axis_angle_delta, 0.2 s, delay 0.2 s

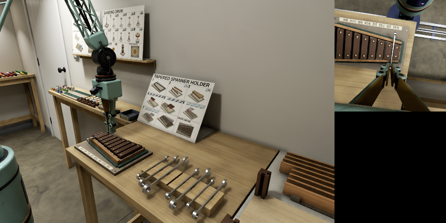R 522 -111 57, 0 0 -100, -1 100 0, 4. Base. Camera 12 -930 481, 70 62 -34, 66 -75 -1

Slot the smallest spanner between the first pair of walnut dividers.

position: 0.0 0.0 0.0; rotation: -0.61 -0.79 0.03 0.4; gripper: 1.9
base: 0.0 0.0 0.0
